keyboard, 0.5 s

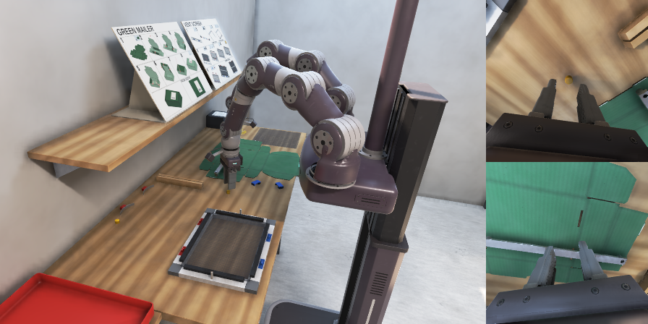R -21 606 1366, -1 100 0, 9 0 -100, 40. L -27 633 1105, 0 100 0, -39 0 92, 37. Base. Camera 681, 2 44 90, 100 -4 0

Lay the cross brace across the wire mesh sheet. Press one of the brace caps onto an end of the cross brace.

R> d29 w31 q35
